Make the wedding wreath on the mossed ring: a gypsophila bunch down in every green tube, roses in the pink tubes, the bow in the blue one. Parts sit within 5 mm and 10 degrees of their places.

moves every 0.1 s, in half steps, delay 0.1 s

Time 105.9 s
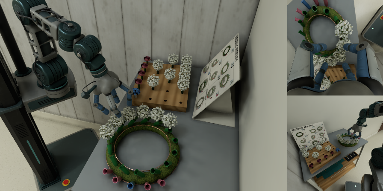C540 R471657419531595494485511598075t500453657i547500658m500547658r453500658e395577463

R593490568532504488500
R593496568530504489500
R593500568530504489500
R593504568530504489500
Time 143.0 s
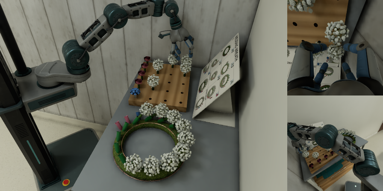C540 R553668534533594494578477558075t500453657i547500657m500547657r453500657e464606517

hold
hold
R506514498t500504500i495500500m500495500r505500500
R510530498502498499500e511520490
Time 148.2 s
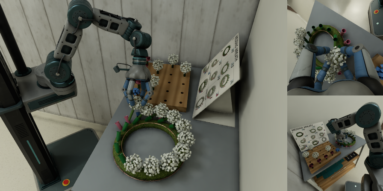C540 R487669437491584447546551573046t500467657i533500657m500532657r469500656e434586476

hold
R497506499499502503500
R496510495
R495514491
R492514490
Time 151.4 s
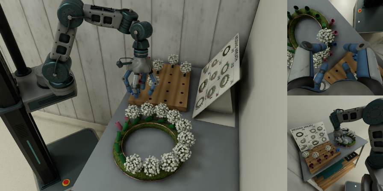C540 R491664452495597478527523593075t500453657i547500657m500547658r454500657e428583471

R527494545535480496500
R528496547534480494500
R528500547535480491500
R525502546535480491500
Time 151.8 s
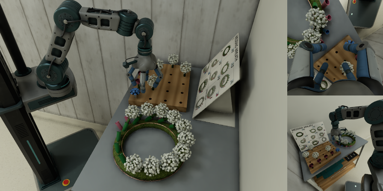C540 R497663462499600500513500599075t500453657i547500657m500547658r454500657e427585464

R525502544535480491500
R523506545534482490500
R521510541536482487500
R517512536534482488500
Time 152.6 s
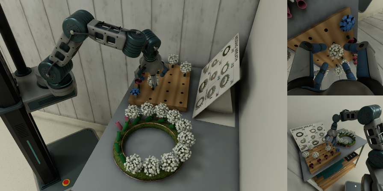C540 R506665478507591540486461591075t500453657i547500657m500547658r454500657e437591455

R502516506509496495500
R499510504505498496500
hold
hold
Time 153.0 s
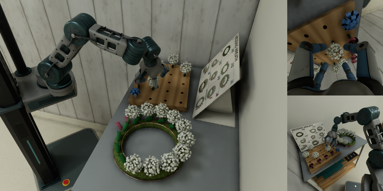C540 R506669481508587549480453586075t500453657i547500657m500547658r454500657e438593453

R503514509501500502500t500504500i495500500m500495500r504500500
R502526518
R502534523m500495500
R501532519t500504500i495500500m500495500r504500500
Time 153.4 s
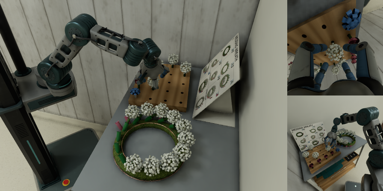C540 R507671482508587550480453586069t500456657i544500657m500544658r456500657e440594454

R501524515i495500500m500495500r504500500
R502516510t500504500m500495500
R502506506t500504500i496500500m500495500r504500500
R501502502i496500500m500495500
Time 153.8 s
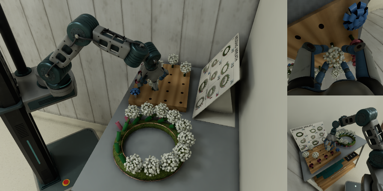C540 R507677486508587550480453586059t500460657i539500657m500538657r460500657e440594455

Rt500504500i496500500m500495500r504500500
Ri496500500m500495500r504500500
Rt500504501i496500500m500495500
R500498500t500499500i499500500m500499499r499500500
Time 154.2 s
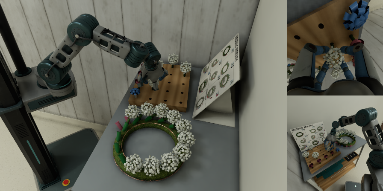C540 R507677486508587549480453586050t500464657i535500657m500533658r464500657e440594455

R500490500t500505498i492500497m500491496r508500497
R500480500t500511495i483500493m500482492r517500494
R500464500t500515494i477500490m500477490r523500491
R497452499499500498500i478500491r521500492
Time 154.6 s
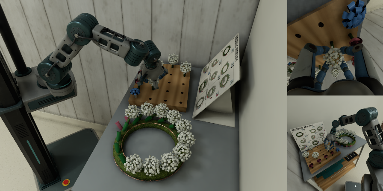C540 R507674486508587549480453586047t500465656i533500657m500531657r466500656e440594455

R482448498495502491500
R464452496487504483500
R452458492483504476500
R451470488479506472500
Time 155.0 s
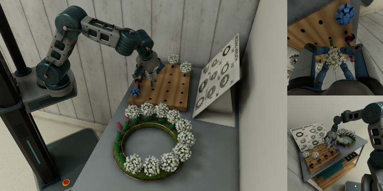C540 R504665485514588545479458588046t500466656i532500657m500531656r467500656e431587457

R451478482477508472500e373464514
R446480475475510473500
R443480467475512473500
R442484464475514473500
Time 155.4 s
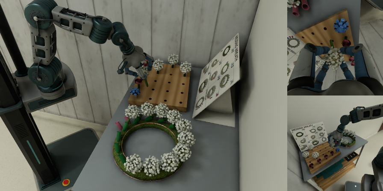C540 R494660481534589530477477595046t500466656i532500657m500531656r467500656e405579460

R434486454477516477500
R430488443475518479500
R430492430476520486500
R433498422478522491500
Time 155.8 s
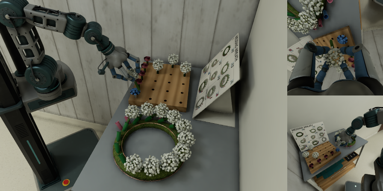C540 R481657471553584510486497599046t500466656i532500657m500531656r467500656e379577461

R441504413480524499500e443504489
R450510410482524509500
R466518408483524519500
R483524413486522526500
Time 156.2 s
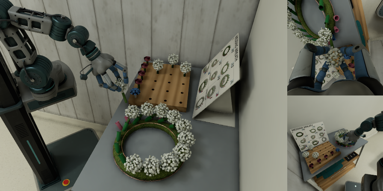C540 R468657452555583489502512599046t500466656i532500657m500531656r467500656e365578459

R500528423488518532500
R511528436491516533500
R519528453493512532500
R522524466494510530500
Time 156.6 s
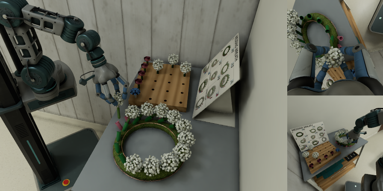C540 R467663434531592475512523597046t500466656i532500657m500531656r467500656e378577460

R521520475494508525500
R521516482495506521500
R516514486497502514500
R514512491497502510500
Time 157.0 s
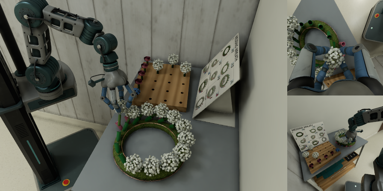C540 R470667429515595471512527595046t500466656i532500657m500531656r467500656e396577460

R507506495i479499491m500480492r520499492
R504502499i479499491r520499492
Ri479499491r520499492
Ri479499491r520499492
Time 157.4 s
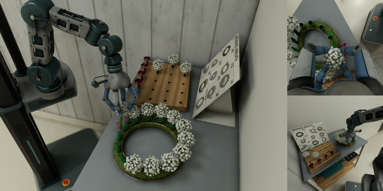C540 R472669428510595470512529595046t500466656i532500657m500531656r467500656e402578461

Ri479499491r520499492
R499502498i479498491r520498492
R498508494497500499500i479498491r520498492
R498512490i479498491r520498492
R498514488i479498491r520498492
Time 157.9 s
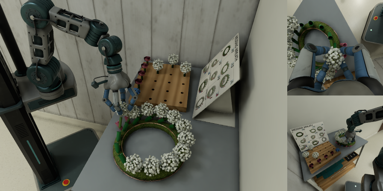C540 R472669427511594469512530595046t500466656i532500657m500531657r467500656e402578460

R497514486i479498491r520498492
R497514486i479498491r520498492
R497516486i479498491r520498492
R496518482i479498491r520498492
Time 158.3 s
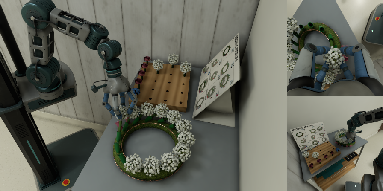C540 R471672424511594469512530595046t500466656i532500657m500531657r467500656e403579460

R497518480i479498491r520498492
R496516482i479498491r520498492
R498510490i479498491r520498492
R499504496i479498491r520498492
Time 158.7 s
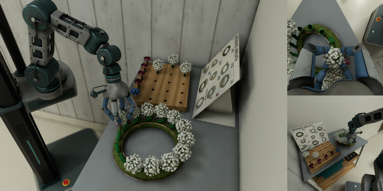C540 R470676421511594469512530595046t500466656i532500657m500531657r467500656e404579458

Ri479498491r520498492
Ri479498491r520498492
Ri479498491r520498492
Rt500510497i484498494m500485494r516498494
Rt500503499i494499498m500495498r505499498
R501498502t500499500i501500500m500501500r499500500
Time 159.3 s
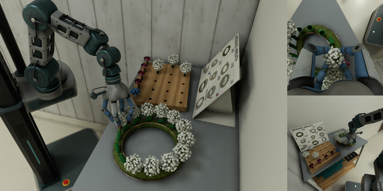C540 R470677420511594469512530595046t500466656i532500657m500531657r467500656e404579458

R501496502t500497500i503500500m500503500r497500500
R501494502t500495500i505500500m500505500r495500500
R499490503t500488500i513500500m500515500r488500500
R498484505t500490501r490500501
